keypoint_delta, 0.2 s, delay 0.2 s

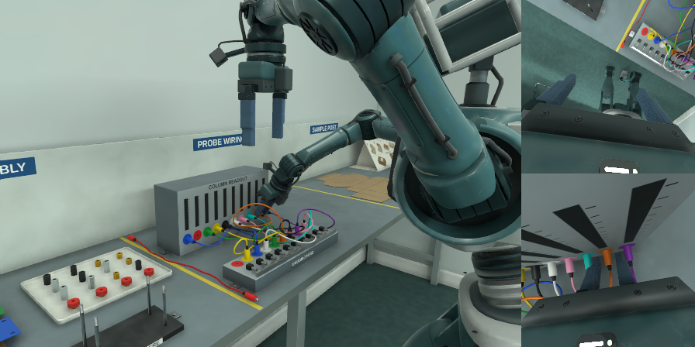R 8 392 1153, -43 83 35, 64 1 77, 27. L 7 73 633, 0 100 0, 43 0 90, 110. Base. Camera 450, 0 22 98, 100 -1 0

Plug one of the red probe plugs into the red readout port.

R520424484515510497506509487 L500500500 B500500500
